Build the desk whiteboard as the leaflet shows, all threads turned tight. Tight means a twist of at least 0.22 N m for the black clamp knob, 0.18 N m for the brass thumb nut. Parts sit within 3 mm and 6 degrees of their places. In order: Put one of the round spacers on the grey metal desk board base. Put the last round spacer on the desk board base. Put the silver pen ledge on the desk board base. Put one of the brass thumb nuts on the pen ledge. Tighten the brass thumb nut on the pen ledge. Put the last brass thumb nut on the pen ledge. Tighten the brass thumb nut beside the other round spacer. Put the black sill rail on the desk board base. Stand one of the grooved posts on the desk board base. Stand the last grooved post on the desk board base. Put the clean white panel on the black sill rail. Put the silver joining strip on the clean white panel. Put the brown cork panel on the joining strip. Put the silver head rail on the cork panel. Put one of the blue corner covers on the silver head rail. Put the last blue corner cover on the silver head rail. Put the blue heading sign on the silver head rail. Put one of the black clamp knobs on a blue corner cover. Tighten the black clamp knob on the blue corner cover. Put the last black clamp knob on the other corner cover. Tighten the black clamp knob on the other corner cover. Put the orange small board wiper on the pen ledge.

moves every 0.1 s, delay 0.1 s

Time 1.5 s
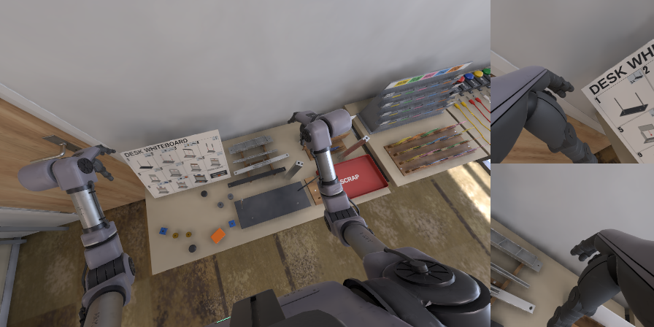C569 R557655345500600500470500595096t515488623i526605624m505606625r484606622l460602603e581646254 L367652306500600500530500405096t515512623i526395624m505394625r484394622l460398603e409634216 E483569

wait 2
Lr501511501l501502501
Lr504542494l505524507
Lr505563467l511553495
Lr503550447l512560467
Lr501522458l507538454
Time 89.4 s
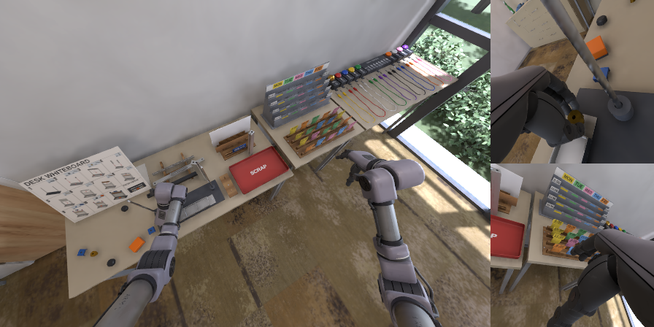C563 R601651318500600500500500600096t515488623i526605624m505606625r484606622l460602603e606638220 L399727280499600500527500596019t515469624i522435625m505435625r489460564l473462558e433649235 E500563

L501500499500502499500t501483495i499508498m500510496r500500497l500500498
L501500499500518499500r500500497l500500498
L501501499500540500500r500500497l500500498
L501501499500551500500r500499497l500500498
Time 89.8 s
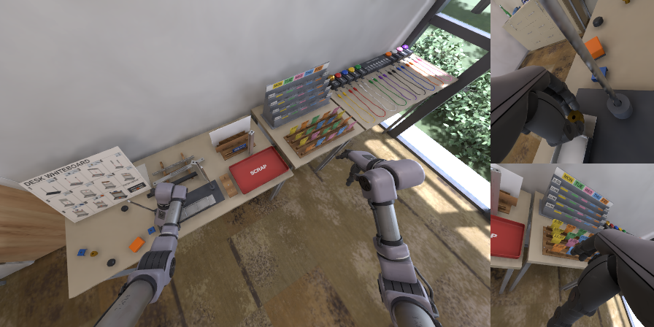C563 R601651318500600500500500600096t515488623i526605624m505606625r484606622l460602603e606638220 L399727280500600500538500593017t516468624i522436625m505435625r489460561l473462555e434650232 E500563

L501500499500554500500
L500500499500555500500r500499498l500499498
L500501499500555501500
L500500499500554501500m500509497r500499498
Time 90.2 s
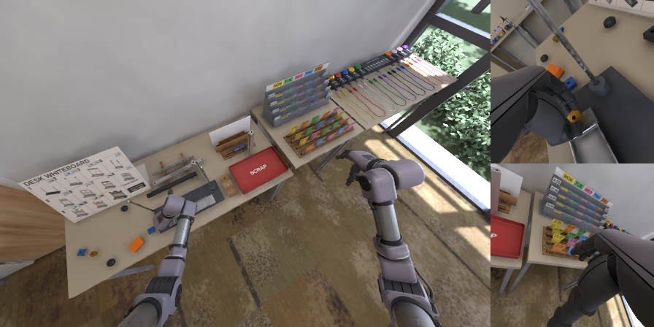C563 R601651318500600500500500600096t515488623i526605624m505606625r484606622l460602603e606638220 L399727280501600500593499538017t516469624i522437625m505436625r488459558l473462553e440655213 E500563

L499500499501554500500
L499500499501555500500t500485495i500506498m500508497r500499499l500499499
L498500499501555500500
L498500499501555500500t500485495i500505498m500507497l500499499
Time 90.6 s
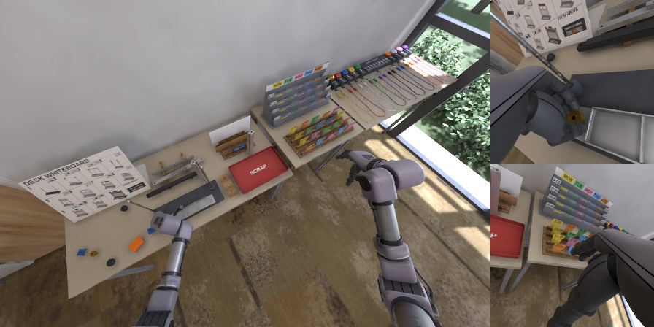C563 R601651318500600500500500600096t515488623i526605624m505606625r484606622l460602603e606638221 L400727280500600499591500459017t516469624i522437625m505436625r488458556l473461552e436655193 E500563

L498500499501552500500t500486496i500504499m500506498
L498499500501536500500t500494498i500502499m500503499
Lt500501500i500500501m500499500
L498500501500488500500i500499500
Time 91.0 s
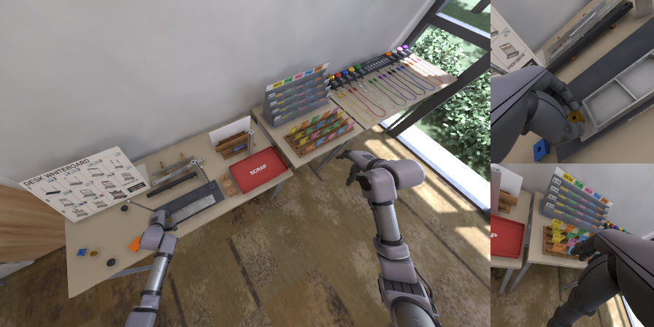C563 R601651318500600500500500600096t515488623i526605624m505606625r484606622l460602603e606638221 L400727279500600500543500410018t516470624i522437624m505436625r488458556l472460551e424651183 E500563

L498500501500465500500t499500500m500499500
L500500501500452500500t499500500m500499500
L500500501501448500500t500501500i500498500m500497500
L499500501500445501500t500503500i500496500m500496500
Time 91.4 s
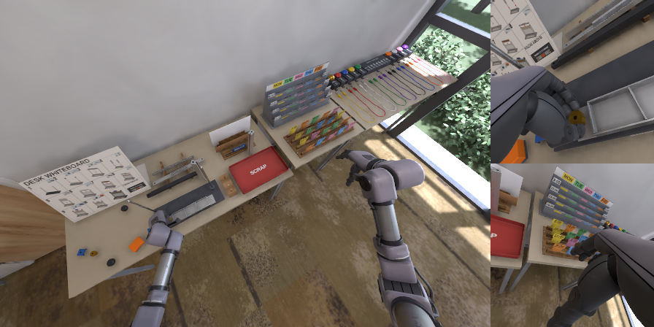C563 R601651318500600500500500600096t515488623i526605624m505606625r484606622l460602603e606638221 L399727279501600499575499434022t515472624i522435625m505435625r488458556l472460551e431653187 E500563

L500500501499446501500i500497500
L500499501500446500500i500499500m500498500r500501502l500501502
L500500501500447500500t500499500i500498501r500502508l501502507
L500500500499446500500t500496500i500501501m500504500r500502510l501502508
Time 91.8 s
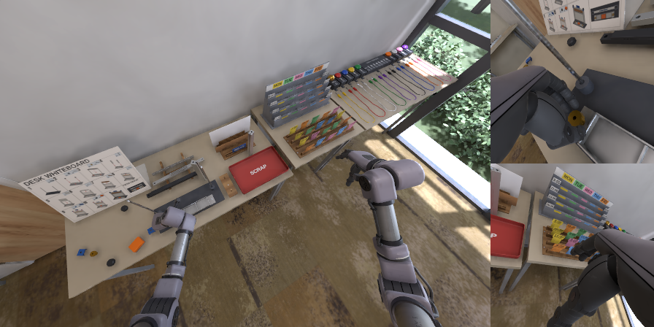C563 R601651318500600500500500600096t515488623i526605624m505606625r484606622l460602603e606638220 L399727280500600501599500512028t515475624i522432625m505431625r488458556l472461551e440655205 E500563

L500500501499445500500t500495500i500503500
L500500501499447500500t500496500i500505500m500504500
L499499500499446499500i500502500m500501500
L499499500499460499500t501491498i500504499m500504499r500500498l500500499
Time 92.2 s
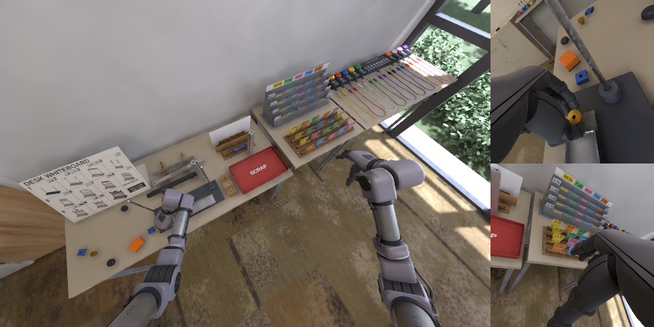C563 R601651318500600500500500600096t515488623i526605624m505606625r484606622l460602603e606638220 L399727280499600501560500580022t515471624i522434625m505435625r489460566l473463559e437652226 E500563

L500499500499483499500t502484495i499507498m500507497r500500497l500500497
L501500499499510499500t502482494i499508497m500509496r500500497
L500500499499535499500t501488496i499506498m500507497r500500497l500500497
L501500499500549500500t500487496i499507498m500508497r500500497l500500498
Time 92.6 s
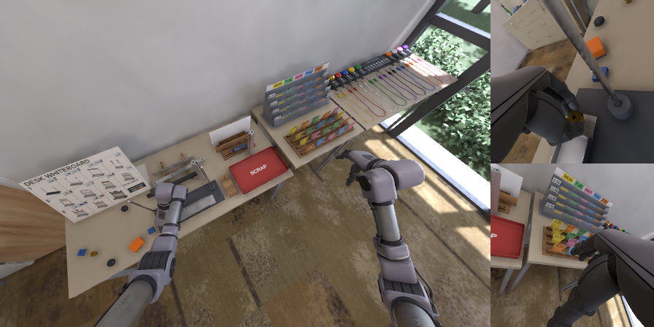C563 R601651318500600500500500600096t515488623i526605624m505606625r484606622l460602603e606638220 L399727280500600500536500593018t516468624i522436625m505435625r489460563l473463557e434650232 E500563

L500500499500555500500t500485495i499508498r500500497l500500498
L500500499500555500500t501482494i499509498m500509497r500500497l500500498
L500500499500554500500r500499497l500499498
L499500499500555500500t501482494r500499497l500499498
